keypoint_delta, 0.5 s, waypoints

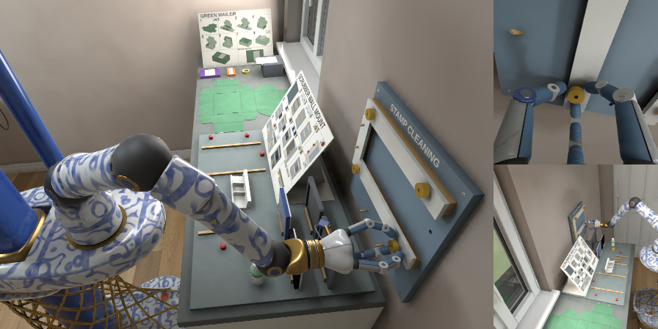R 277 579 366, 100 0 8, 3 -96 -27, 34, tips 0 -25 146, 22 13 146, -22 12 146. Base. Camera 801, -3 67 74, 100 4 0

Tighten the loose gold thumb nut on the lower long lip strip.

R499500500501485501501516498t500507500i493496500m507497500 B500500500
